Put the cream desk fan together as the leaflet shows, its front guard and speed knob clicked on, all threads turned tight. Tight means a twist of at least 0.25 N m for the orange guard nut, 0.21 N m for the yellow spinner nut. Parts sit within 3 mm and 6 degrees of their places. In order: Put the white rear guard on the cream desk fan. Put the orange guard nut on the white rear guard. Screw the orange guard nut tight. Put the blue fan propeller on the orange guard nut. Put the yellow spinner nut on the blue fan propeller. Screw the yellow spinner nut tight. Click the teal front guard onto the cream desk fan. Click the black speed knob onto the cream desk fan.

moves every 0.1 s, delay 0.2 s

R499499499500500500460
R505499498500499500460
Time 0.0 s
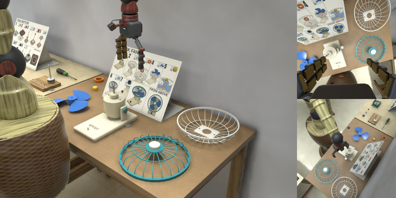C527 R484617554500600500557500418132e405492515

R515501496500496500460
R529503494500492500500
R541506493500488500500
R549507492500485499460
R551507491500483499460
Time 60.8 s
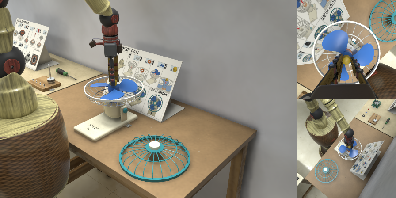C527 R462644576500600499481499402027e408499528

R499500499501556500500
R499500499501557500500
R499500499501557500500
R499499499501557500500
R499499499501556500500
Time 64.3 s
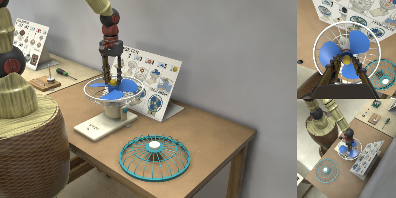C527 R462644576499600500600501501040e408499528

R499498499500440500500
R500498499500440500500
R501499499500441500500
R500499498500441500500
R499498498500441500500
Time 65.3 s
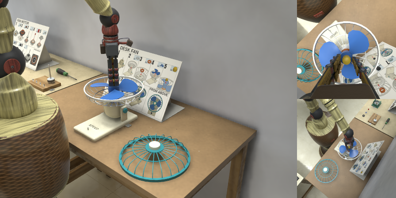C527 R462644576500600500464500593040e408499528

hold
hold
hold
hold
R500498498500523500500
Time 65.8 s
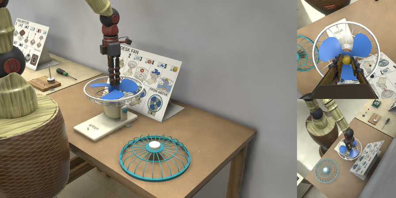C527 R462644576500600500453500588028e408499528

R500498498500546500500
R500498498500558500500
R500498498500559500500
R500498498500560500500
R500498498500560500500
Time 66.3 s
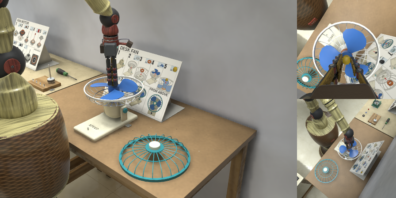C527 R462644576500600500522500598027e408499528

R500498498500560500500
R500498498500559500500
R499498498500559500500
R499498498500559500500
R499498498500560500500
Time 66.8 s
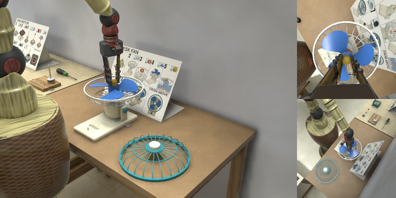C527 R462644576500600500595500531027e408499528

R499498498500560500500
R499498498501559500500
R499498498501559500500
R499498498500559501500
R499498498500560501500
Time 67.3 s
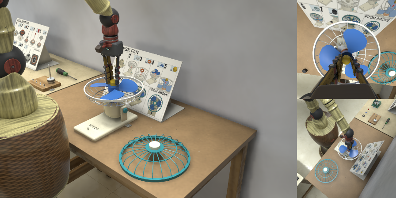C527 R462644576501600500575500434027e407499528

R499498498501560501500
R499498498501559500500
R499498499501558500500
R499498499501558500500
R499498499501559500500
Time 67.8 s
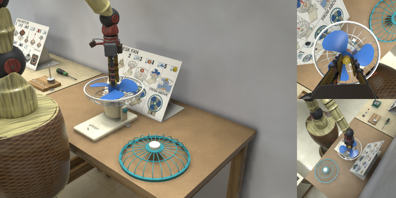C527 R462644576500600499481499402027e408499528

R499498499501559500500
R499498499501559500500
R499498499501559500500
R499499499501559500500
R500499499501559500500
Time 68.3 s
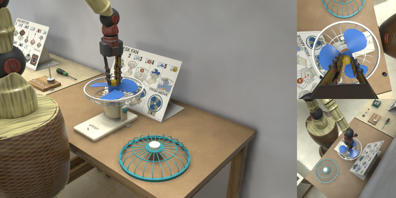C527 R462644576500600499406500467027e408499528

R500499499501559500500
R500499499500555500513
R500498499500535500500
R500498499500514499500
hold
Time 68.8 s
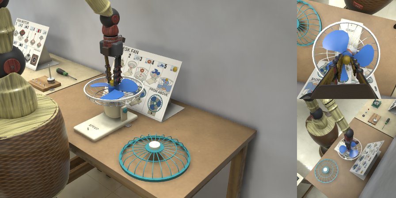C527 R462644576499600500417500556027e408499528

hold
hold
hold
R499499498
R499499498501496500500
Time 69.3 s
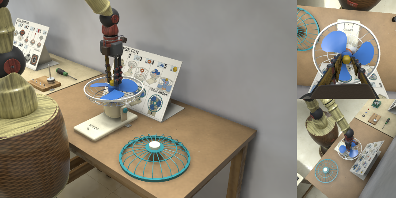C527 R462644576500600500417500556040e408499528

R499499498500477500500
R500498498500456500500
R500498499500444500500
R500498499500441500500
R500499499500440500500
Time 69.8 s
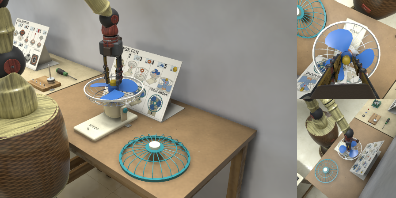C527 R462644576500600500400500499040e408499528

R500499498500441500500
R500499498500441500500
R499498498500441500500
R499498499500441500500
R500498499500441500500
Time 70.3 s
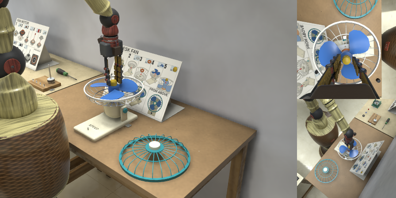C527 R462644576500600500443500418040e408499528

R500499499500441500500
R500499498500441500500
R499499498500441500500
R500498498500441500500
R500498499500441500500
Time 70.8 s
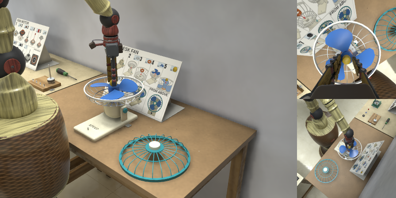C527 R462644576500600500542500409040e408499528

R500498499500441500500
R499499499500440499500
R500499499500440499500
R500498498500441500500
R500498498500441500500
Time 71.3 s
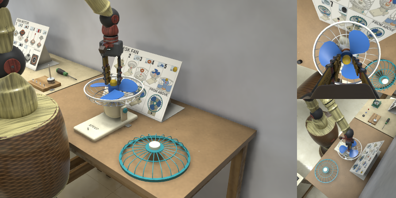C527 R462644576500600500600500491040e408499528

R500499498500441500500
R499499499500441500500
R499498499500441500500
R499498499500441500500
R500498498500441500500
